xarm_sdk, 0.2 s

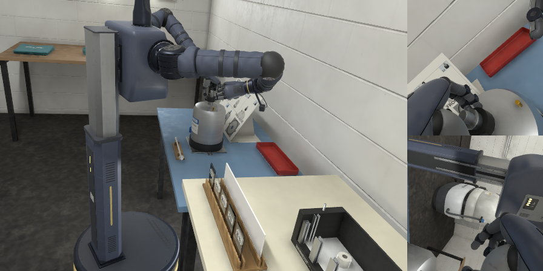R 400 -105 1043, 3 86 -50, -100 4 0, 15, tips 15 25 124, 16 68 125, 6 43 75, -10 40 66, -21 39 59. L 457 39 995, 0 0 -100, -89 45 0, 34, tips 15 -22 124, 24 -71 126, 6 -71 125, -10 -42 56, -22 -42 51. Base. Camera -510 -1206 1502, 55 72 -42, 82 -56 10
right.set_servo_cartesian([399.7, -105.2, 1043.1, 179.7, 59.9, -92.6])
right.set_gripper_position(134)
right.move_thumb(15.1, 25.5, 124.0)
right.move_index(15.6, 67.9, 125.4)
right.move_middle(6.0, 43.3, 74.6)
right.move_ring(-9.6, 40.1, 66.0)
right.move_little(-21.1, 38.9, 59.2)
left.set_servo_cartesian([456.9, 38.8, 995.5, -180.0, -0.3, -116.7])
left.set_gripper_position(299)
left.move_thumb(15.0, -21.9, 124.1)
left.move_index(23.8, -70.5, 125.5)
left.move_middle(5.8, -70.8, 124.9)
left.move_ring(-10.1, -42.4, 56.1)
left.move_little(-21.9, -41.7, 51.1)
base.move(0.0, 0.0, 0.0)

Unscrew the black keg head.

right.set_servo_cartesian([399.7, -105.8, 1042.8, 179.6, 60.0, -92.7])
right.set_gripper_position(138)
right.move_thumb(14.7, 24.8, 124.4)
right.move_index(15.5, 68.0, 125.4)
right.move_middle(5.9, 43.3, 74.7)
right.move_ring(-9.7, 40.2, 66.0)
right.move_little(-20.8, 38.9, 59.5)
left.set_servo_cartesian([457.9, 38.2, 995.3, -180.0, -0.3, -91.2])
left.set_gripper_position(170)
left.move_thumb(17.1, -43.6, 119.0)
left.move_index(22.1, -59.6, 123.0)
left.move_middle(5.8, -60.1, 121.3)
left.move_ring(-10.6, -41.9, 56.6)
left.move_little(-21.3, -40.9, 51.7)
